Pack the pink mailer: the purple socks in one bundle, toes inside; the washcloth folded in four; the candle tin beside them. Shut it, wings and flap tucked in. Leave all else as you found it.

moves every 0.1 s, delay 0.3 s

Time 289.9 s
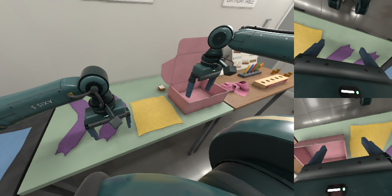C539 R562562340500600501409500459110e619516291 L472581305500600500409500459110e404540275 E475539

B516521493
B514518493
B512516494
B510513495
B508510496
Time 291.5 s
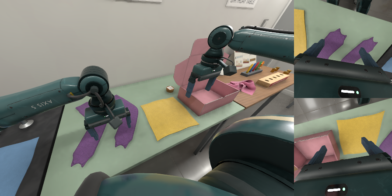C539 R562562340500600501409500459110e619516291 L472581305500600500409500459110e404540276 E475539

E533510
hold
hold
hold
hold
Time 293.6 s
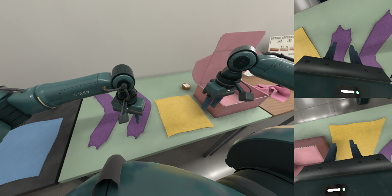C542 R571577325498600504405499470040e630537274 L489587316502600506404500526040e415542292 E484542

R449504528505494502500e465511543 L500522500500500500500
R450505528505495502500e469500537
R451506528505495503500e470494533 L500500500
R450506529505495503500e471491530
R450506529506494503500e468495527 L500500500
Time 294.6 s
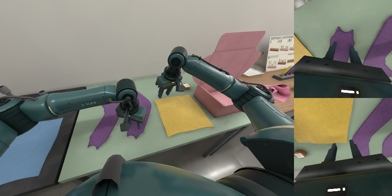C542 R525582353489598519411499454040e596556313 L489598317502600506405500532040e416548292 E484542

R451506529506495504500
R451506529506495504500
R451505529505495503500
R452507529505495503500
R456510529505495504500
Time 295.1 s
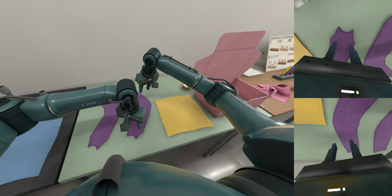C542 R498585369482595526416499446040e574557322 L489598317502600506405500532040e416548292 E484542

R467518528504495503500
R484531528
R498536524
R503524514
hold
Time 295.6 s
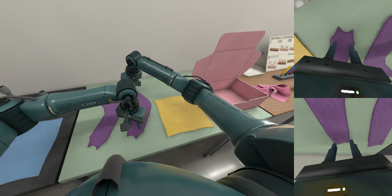C542 R477590384476592531421500438040e551556325 L489598317502600506405500532040e416548292 E484542

hold
hold
hold
R501501500
R501501500
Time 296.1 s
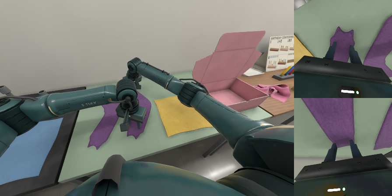C542 R477598389475592532421500438040e548558324 L489598317502600506405500532040e416548292 E484542

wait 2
R501501500 L500501500
R500509500 L500510500
R500519499501499500500 L500522499
R499519499 L500521499
R500510499 L500511499
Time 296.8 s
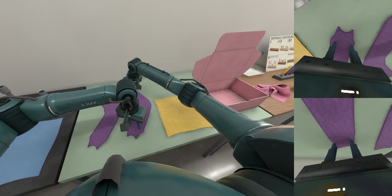C542 R478598389475592532421500438040e548558324 L489598317502600506405500532040e416548292 E484542

R500505499 L500504500
R500504500499500500500 L500504500
L500503500
hold
hold
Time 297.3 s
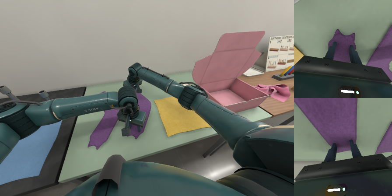C542 R477604389475591533422500438040e548561323 L489605317502600507405500532040e416551292 E484542

hold
R501503500499498499490 L500502500500499500490
R501502499499497499490 L500502500500499500490
R501502500500498499490 L500502500500499500490
R500502500500499500490 L500501499500500500490
R500502500500499500490 L500502499500500500490
R501502500500500500490 L500502500500500499490
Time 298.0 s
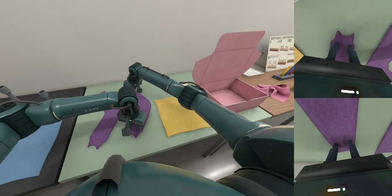C542 R477604389474591531423500436030e548561323 L489605317502600507405500531030e416551291 E484542

R501502501500500499491 L500502500499500499491
R499499501499500499495 L499498500499500500495
R494484499499500500495 L494482499
R486467497 L489465497
R478462494502499501500 L481461495501499500500
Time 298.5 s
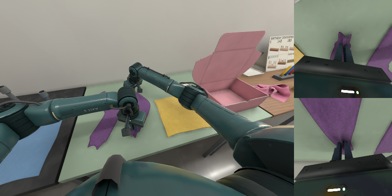C542 R477604389474591531424500435010e548561323 L489605317503600507405501531007e415551291 E484542

R472471492503499502500 L476469493
R463484490504498504500 L468482492500498500500
R456493489506497505500 L462493490499497500500
R451498488507497506500 L458499488499497500500
R452500488507497507500 L458501488500497500500
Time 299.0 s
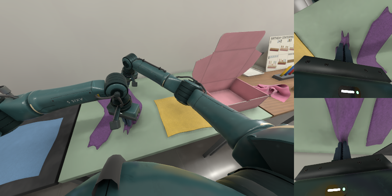C542 R469591387472591532424500435004e543555324 L482591315503600507405500530004e408544289 E484542

R454503487507497507500 L461504489500497501500
R459507489506497506500e478502490 L465508490499497501500
R468515491e479501490 L472516492
R477521494 L479524494
R482527495501500501500 L484529496500500500500
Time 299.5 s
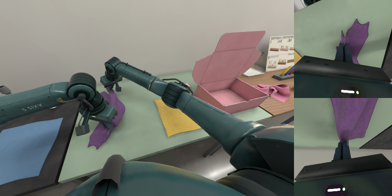C542 R445589381461583540428500431004e529556320 L461589310502600507403500525004e391543276 E484542

R485526496501500501532 L487529496500500500532
R491517498 L492519498
R497506499
L500500500
hold
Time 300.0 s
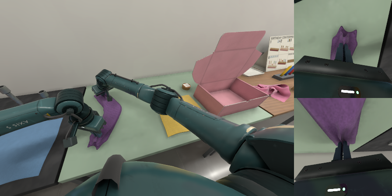C542 R432600378458580543429500430008e518558314 L450601307502600506403500524006e383548266 E484542

hold
hold
hold
R501497499 L500498500
R506481496 L500487500
R515466493499501499540 L500478500500498500519
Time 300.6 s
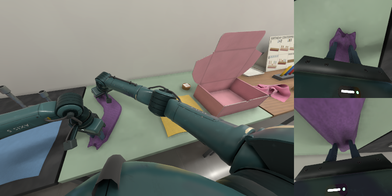C542 R431602378458580543429500430035e517558313 L449603307502600506403500524036e382549265 E484542

R531467494497504498540 L501480500500489499500
R544480496493506496540 L500490498500480498500
R553490498491508495540e539500515 L500496498500475498500
R555492498491509495540e539499513 L499499497500474498500
R557493498491509495534 L500500498500473498500
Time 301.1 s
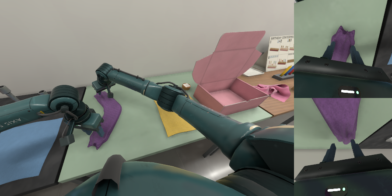C542 R440590375461582542426500432052e526557318 L449596307502600507401501513053e382546265 E484542

R557493498491509494500 L499500498500473498500
R557493499491509494500 L499499498500473498500
R557493499491509495500 L499499497500474498500
R557493498491509495500 L500500497500474498500
R557493498491509494500 L500500498500473498500
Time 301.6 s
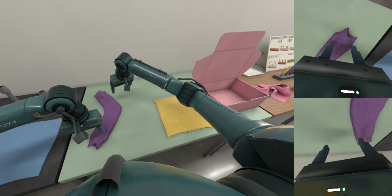C542 R469585373474591534417497445097e546558324 L448595305503600508406505466055e381547264 E484542

R557492498491509494500e533493500 L500499498500473497500
R557492498491509494500 L499499498500474497500
R557492498491509495500e535488498 L499499498500474498500
R556492498491509495500e537479498 L499500498499473498500
R557491498491509494500e537475496 L500500497500473498500
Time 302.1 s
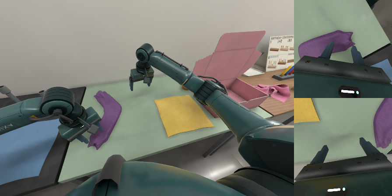C542 R499581371487597523409497460100e564557324 L448595304503600509434509426055e381548263 E484542

R553491498492508495500e534475494 L500500497500475498500
R533495498494505497500 L500499499500485499500
L499500500500494499500
R500501500 L499500500
hold
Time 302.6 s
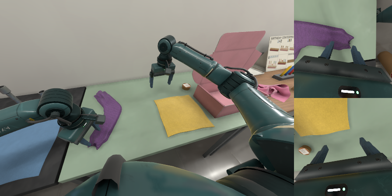C542 R527577370497600509403500474100e583547322 L448595303503599510475511404055e380549262 E484542

hold
R500500500
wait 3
L500516497
L501530494501500500500
R499500500 L501529494
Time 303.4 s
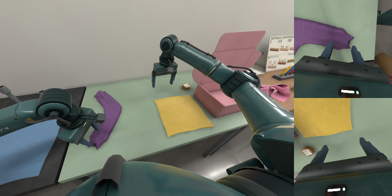C542 R528577369498600508403500475100e585546321 L448594303503599510477511403055e380549261 E484542

L500518497501500500500
L500509499
L500505500501500500490
L500506503502500499490
L502505508504500499490
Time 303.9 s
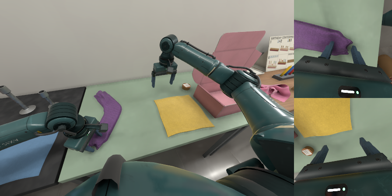C542 R528577369498600508403500475100e585546321 L448605301503599512477512404055e380554259 E484542

L502506513505500499490
L503506513506500498490
L503506514507500498490
L502506513506500498490
L502507512506500499490
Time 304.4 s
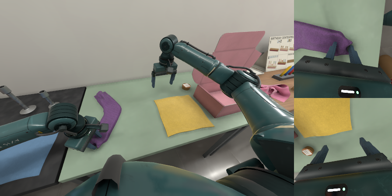C542 R528577369498600508403500475100e585546322 L448605302503599513476513404035e380554259 E484542

L501504508502500499490
L502491512497499500490
L502476514490499502493e512485525
L503469518487500503494e517480532
L505470523486500503500
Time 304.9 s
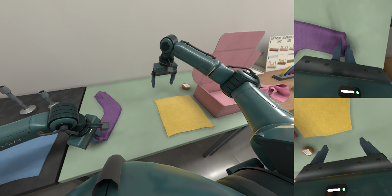C542 R528577369498600508403500475100e585546321 L449604305504598517477517404012e380555259 E484542

R500500500 L506478529485500504500
L507487533485501504500e533483537
L508497534484501503490e537479536
L507504535484500503500e540478533
L506512533484500504500e545485530
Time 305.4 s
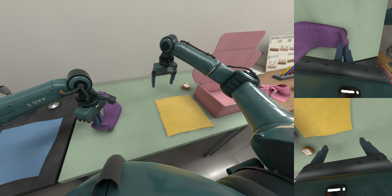C542 R528577369498600508403500475100e585546321 L452591317498600492477492403006e391547275 E484542

L505519529484500504500e550497527
L504523520485500504500e548503521
L502523512488500503519e541506516
L500514506493500502500
hold
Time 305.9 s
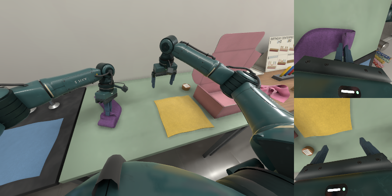C542 R528578369498600508403500475100e585546321 L456597334491592462478461410005e414540292 E484542

hold
L500498501502500500516
L502485508507500499500
L503472513513500497526
L501474505518500496500
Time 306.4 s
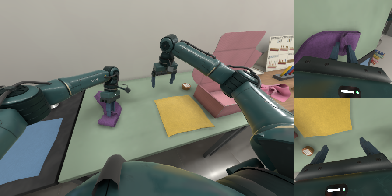C542 R528577369498600508403500475100e585545321 L456600336489588454479453414028e426541296 E484542

L498485492520500496500
L495494482522500495500
L495498476523500494500
L495499471523500494500
L495499469524500494500
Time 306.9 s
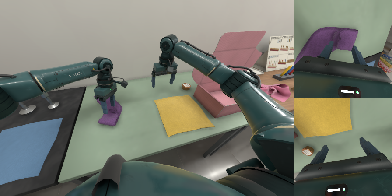C542 R528577369498600508403500475100e585545321 L456591337494598481477480405058e413533291 E484542

L497499475519500495500
L499499486509500497500
hold
hold
hold
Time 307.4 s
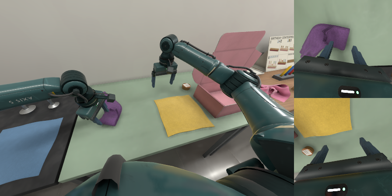C542 R528577369498600508403500475100e585546321 L453590324505598520477521405058e388532273 E484542

L502519506500501500497
L504537513
L503538512
L501526507e506510506
L500513502
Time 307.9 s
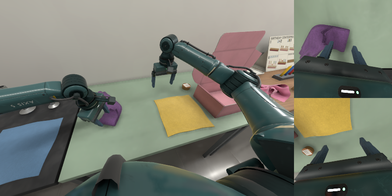C542 R528577369498600508403500475100e585545321 L454595325505598520477521405055e387534273 E484542

L500506501500500500460
L501506503500499500460
L502506509502499500460
L502506510502500499490
L502506509501500499490
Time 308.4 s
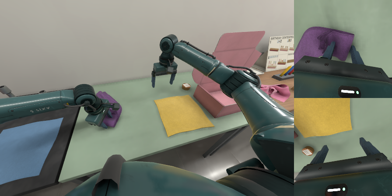C542 R528577369498600508403500475100e585546322 L454604327505598519476520405042e390538276 E484542

L501506506500500500490
L501507506500500500490
L501507505500500500490
L501508504499500500492
L500509502499500500495
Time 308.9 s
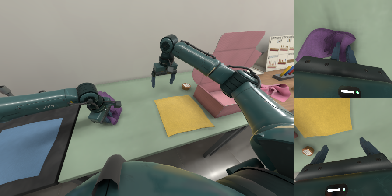C542 R528577369498600508403500475100e585546321 L455604331505598521477522405016e391539277 E484542

L500507497498500500495
L504501483497498500500
L509494467496496501500
L512492457496493501500
L512492457495491501500
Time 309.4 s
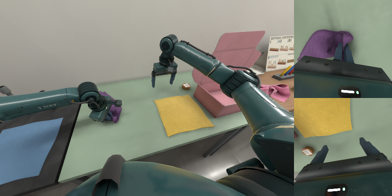C542 R528577369498600508403500475100e585546321 L456604332505598521477522405008e392539278 E484542

L510488466493488500500
L507482479491484498500
L501476499489479497500
L496474518488475496500e508486507
L492480532487473496500e512491511
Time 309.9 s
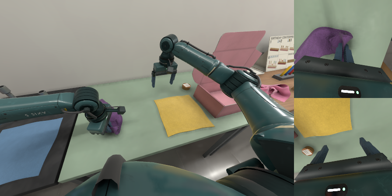C542 R528577369498600508403500475100e585545321 L461599313502599513493513401007e391537276 E484542

L491490539487472495500
L491504539487472495500
L492514535488473496500
L494522526489474496500
L495524517490477497523
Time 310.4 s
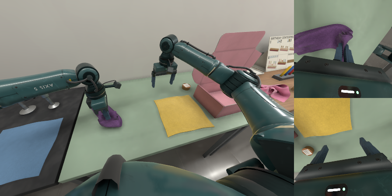C542 R528577369498600508403500475100e585546321 L459590326509599492539489409007e395533280 E484542

L497517508494486498500
hold
hold
L499498501501500500515
L494485507
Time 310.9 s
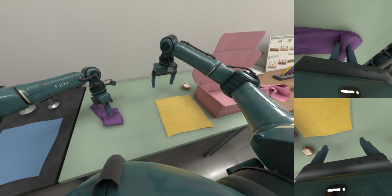C542 R528577369498600508403500475100e585546321 L457599335519596480567472432026e402541285 E484542

L487472513500500500517
L480474519502500502500
L474486524504500504500
L470498529505500506500
L468505532506500507500
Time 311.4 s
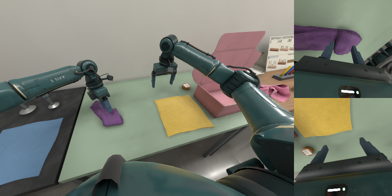C542 R528577369498600508403500475100e585546321 L453591339519596481568473432056e402538286 E484542

L466508533507500507500
L468508531507500507500
L479506519504500505500
hold
L499501501
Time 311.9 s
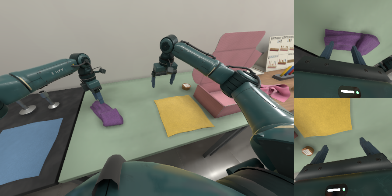C542 R528577369498600508403500475100e585546321 L437591355509599491570487430056e407535288 E484542

hold
L499503501501500500496
L492518503501497500500
L484533504500494500500
L485535503
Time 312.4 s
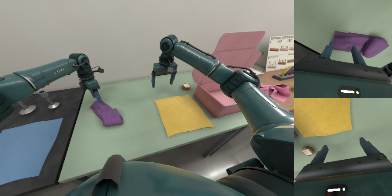C542 R528577369498600508403500475100e585546321 L433592359506600494570491429056e409536290 E484542

L492525502500498500500
L497513501
L499507500500499500460
L501507498500499500460
L503507496500500500460
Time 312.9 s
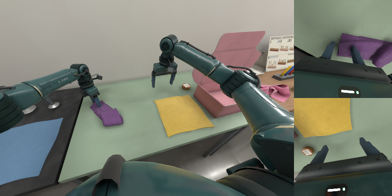C542 R528577369498600508403500475100e585546321 L428604361507600494574491434052e410542290 E484542

L506507494499500500460
L505508495499500501490
L504508495500500501490
L504509495500500501490
L503509496500500501490
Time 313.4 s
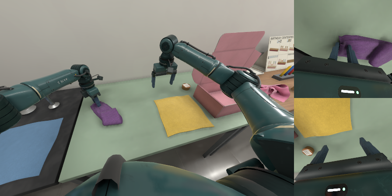C542 R528577369498600508403500475100e585546321 L430604359507600494575490434021e409542290 E484542

L502506497500500501493
L503492496502500504495
L506476494505500507500
L511465490508500509500
L516463486508500509500e488471491
